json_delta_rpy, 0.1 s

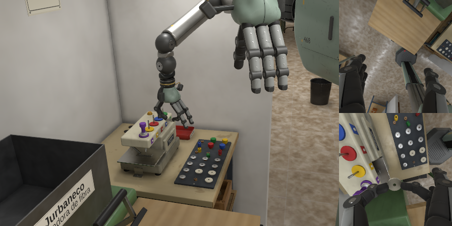R 508 -399 244, 0 0 -100, -76 65 0, 23, tips 0 -23 129, 23 85 142, 0 18 131, -23 85 142. L 442 301 624, 0 0 -100, 0 -100 0, 126, tips 0 76 145, 23 -74 147, 0 -74 147, -23 -74 147. Base. Camera 678 895 803, -12 -92 -37, -99 16 -7

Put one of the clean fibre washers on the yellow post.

{"right": {"position": {"x": 14.2, "y": -14.9, "z": 4.1}, "rotation": {"roll": 0.1, "pitch": 0.0, "yaw": 1.8}, "grip": 0.07}}
